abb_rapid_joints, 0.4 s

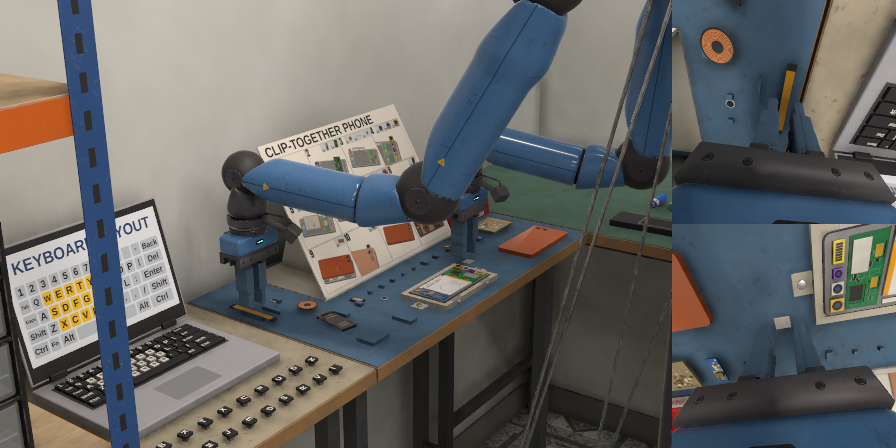R joints -20 -3 105 0 -102 21, 393 -99 27, 0 0 -100, 0 100 0, 26. L joints 14 22 75 0 -97 -14, 554 333 39, 0 0 -100, 1 100 0, 17. Torso joints 771. Base. Camera -528 1428 706, 60 -73 -33, -78 -62 -3
T_ROB_R: MoveAbsJ [-20.5,-3.3,105.3,-0.1,-102.0,20.6], vmax, fine, tool0;
T_ROB_R: g_MoveTo 26.1;
T_ROB_L: MoveAbsJ [13.9,21.7,75.0,0.0,-96.6,-14.3], vmax, fine, tool0;
T_ROB_L: g_MoveTo 17.4;
Set_torso [771.3];
Set_base [0.0,0.0,0.0];

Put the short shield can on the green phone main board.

T_ROB_R: MoveAbsJ [-20.1,-3.2,102.7,0.2,-99.8,20.7], vmax, fine, tool0;
T_ROB_L: MoveAbsJ [13.9,21.7,75.0,0.1,-96.7,-14.3], vmax, fine, tool0;
Set_base [-0.1,0.0,0.0];
